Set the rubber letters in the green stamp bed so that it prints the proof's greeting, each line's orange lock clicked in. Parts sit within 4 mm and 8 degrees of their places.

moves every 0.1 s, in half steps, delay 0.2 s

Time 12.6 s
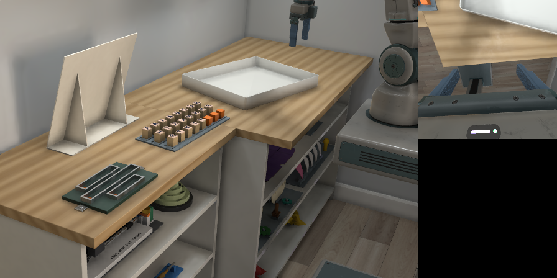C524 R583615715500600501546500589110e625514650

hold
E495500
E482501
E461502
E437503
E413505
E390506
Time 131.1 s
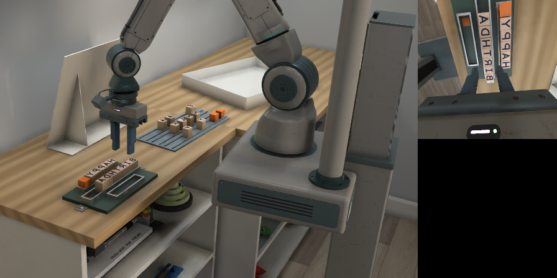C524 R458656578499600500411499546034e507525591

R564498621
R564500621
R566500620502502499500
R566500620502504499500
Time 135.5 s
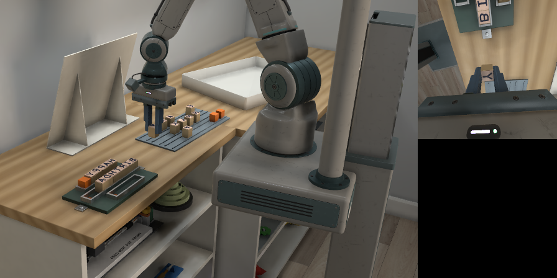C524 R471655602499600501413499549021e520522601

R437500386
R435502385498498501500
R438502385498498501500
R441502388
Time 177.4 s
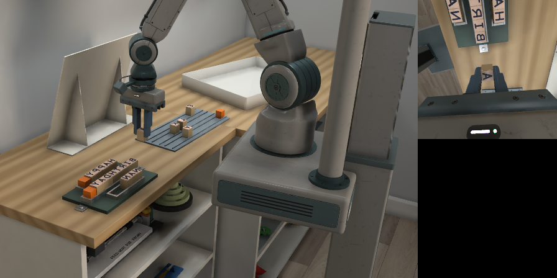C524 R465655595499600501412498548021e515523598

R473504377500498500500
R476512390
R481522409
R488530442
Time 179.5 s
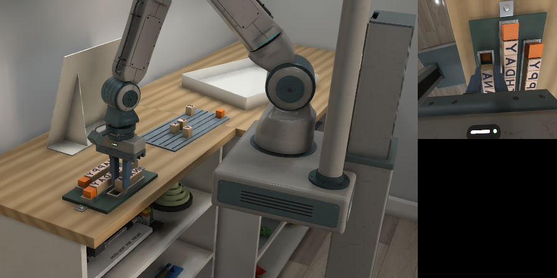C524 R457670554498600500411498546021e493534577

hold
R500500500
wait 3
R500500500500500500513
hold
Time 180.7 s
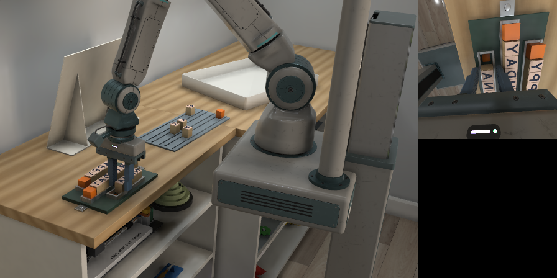C524 R457671554498600500411498546034e492534576

R515436534
R532436570
R545454598500502500500
R552478613
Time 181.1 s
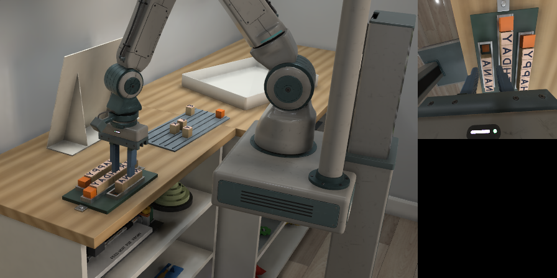C524 R459661559498600500411498546034e499529580

R556494617
R559498620500502497500
R559498620
R556500620500502500500
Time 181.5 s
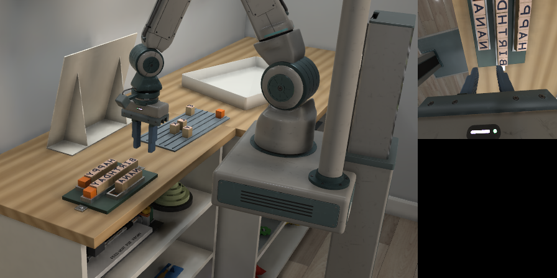C524 R469657579498600500411498546034e513522591

R556500620500502500500
R556498620502502499500
R556498620502502499500
R556500620
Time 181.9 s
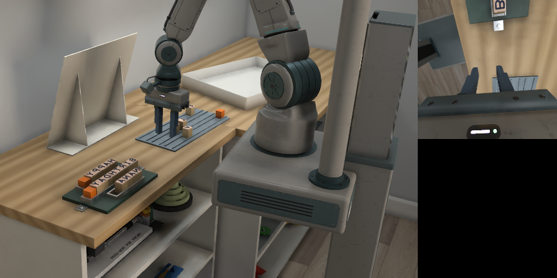C524 R482657608499600500412499548034e524521603

R556500620500504500500
R556500620
R556500620
R556500620502502499500
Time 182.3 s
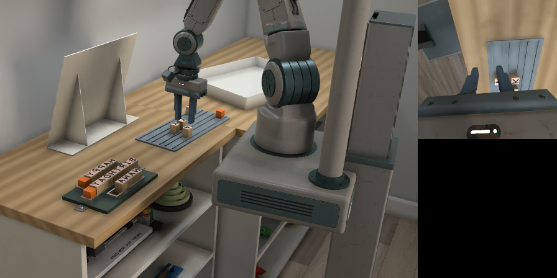C524 R494656634499600500413499549034e535522614

R556500620
R556500620502502499500
R556500620
R554502619502502499500
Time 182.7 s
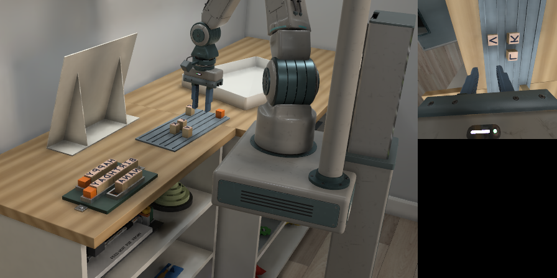C524 R506656659499600501414499550034e546526625

R550510610
R541522593
R530532564
R515534534501502502500
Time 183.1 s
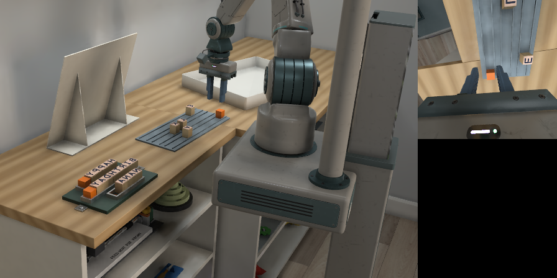C524 R518658683500600501414500551034e554533635

R506524513
hold
hold
hold
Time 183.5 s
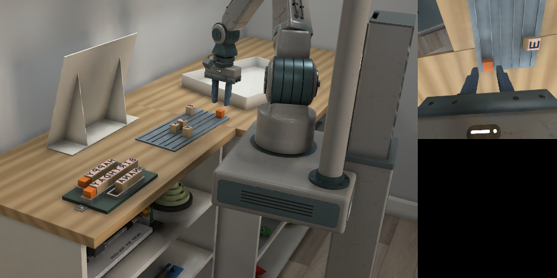C524 R521663690500600501415499552034e557540641

hold
hold
R498516501499498498500
R498530501
R500538503
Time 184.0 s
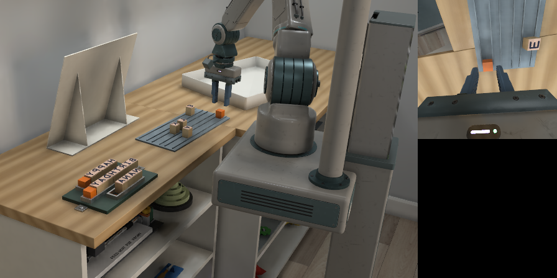C524 R521663690500600501415499552034e556540641

R501532502
R500524500
R499514498500500500479
R500506500
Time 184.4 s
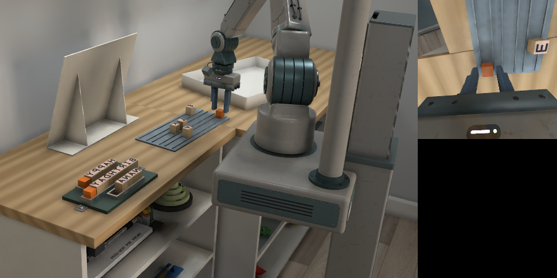C524 R521669690500600500414500551034e555544645

hold
hold
R500496500
R500472500
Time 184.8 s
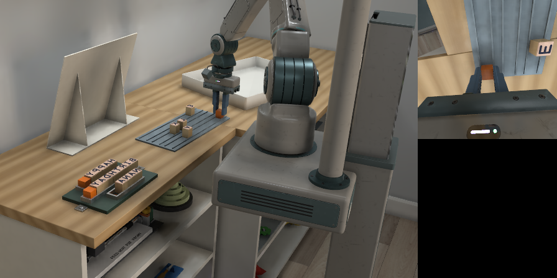C524 R521672690500600500414500551021e554545646

R498444494
R486426470
R473424442
R458446412500498500500
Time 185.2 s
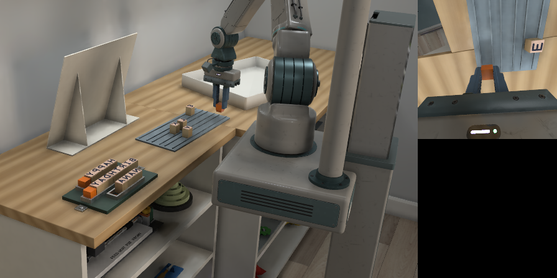C524 R520664689500600501414500551021e555542643

R450472393
R447492383500498500500
R447498383
R447498383498498501500
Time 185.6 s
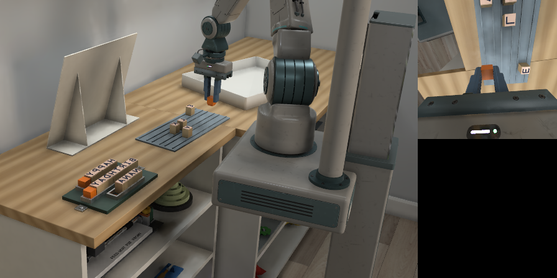C524 R511655670500600501414499550021e552530631

R447498383
R446500381e460482458
R446502381500498500500
R447500383
